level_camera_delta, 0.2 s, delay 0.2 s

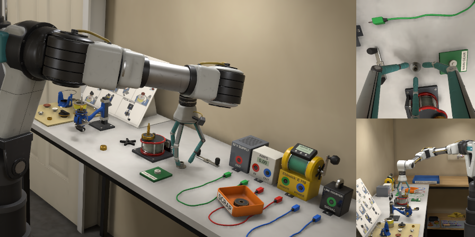R 76 688 1524, 0 100 0, -99 0 -11, 45, tips 0 -29 199, 25 14 200, -25 15 199. Base. Camera 715, 3 33 94, 100 -9 0

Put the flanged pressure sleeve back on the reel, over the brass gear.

R501511500500500500471t500513500i489493500m515491501 B500500500
